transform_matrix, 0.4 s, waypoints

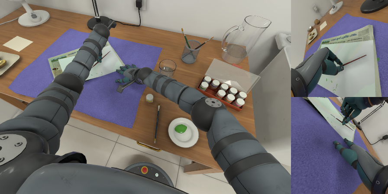R 489 232 726, 8 6 -99, 59 80 10, 49, tips 69 88 87, 34 146 93, 6 157 97, -23 148 93, -49 124 82. L 551 440 782, 4 -2 -100, -9 -100 1, 0, tips 15 -39 125, 16 -54 126, 6 -45 64, -10 -42 58, -22 -41 52. Camera 120 25 1280, 50 17 -85, 32 -95 0
right matrix: -0.807 0.585 0.082 0.489 0.590 0.805 0.064 0.232 -0.029 0.101 -0.995 0.726; gripper: 0.049; thumb: 0.069 0.088 0.087; index: 0.034 0.146 0.093; middle: 0.006 0.157 0.097; ring: -0.023 0.148 0.093; little: -0.049 0.124 0.082
left matrix: 0.995 -0.094 0.041 0.551 -0.094 -0.995 -0.015 0.440 0.042 0.011 -0.999 0.782; gripper: 0.000; thumb: 0.015 -0.039 0.125; index: 0.016 -0.054 0.126; middle: 0.006 -0.045 0.064; ring: -0.010 -0.042 0.058; little: -0.022 -0.041 0.052

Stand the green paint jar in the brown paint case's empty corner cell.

right matrix: -0.805 0.589 0.072 0.487 0.592 0.804 0.050 0.230 -0.029 0.083 -0.996 0.724; gripper: 0.047; thumb: 0.069 0.087 0.087; index: 0.034 0.145 0.094; middle: 0.005 0.153 0.102; ring: -0.023 0.149 0.093
left matrix: 0.995 -0.093 0.043 0.557 -0.092 -0.996 -0.013 0.438 0.044 0.009 -0.999 0.773; gripper: 0.001; thumb: 0.015 -0.048 0.122; index: 0.018 -0.044 0.123; ring: -0.010 -0.041 0.059; little: -0.021 -0.041 0.053
